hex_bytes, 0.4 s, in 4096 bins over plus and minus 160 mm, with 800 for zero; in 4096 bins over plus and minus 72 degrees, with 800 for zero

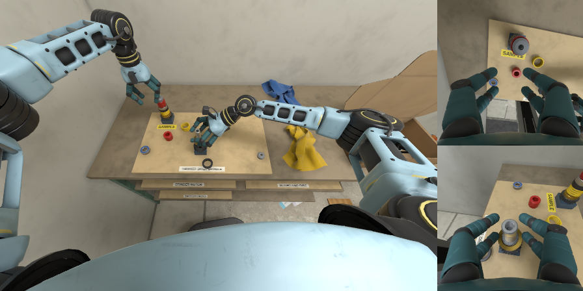R -85 460 327, -80 59 -12, -15 0 99, 30, tips 19 -24 130, 19 22 130, -19 29 131, -19 -28 131. L -268 378 451, 0 100 0, 99 0 15, 40, tips 19 28 131, 19 -28 131, -19 -28 131, -19 28 131. Base. Camera 585, 0 85 53, 100 0 0

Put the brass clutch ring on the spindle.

6DB8048CE800800800B488007F080D80082E80F8008288118007DB811800800800800800800A4F800800800800800800800800800800800800800800800
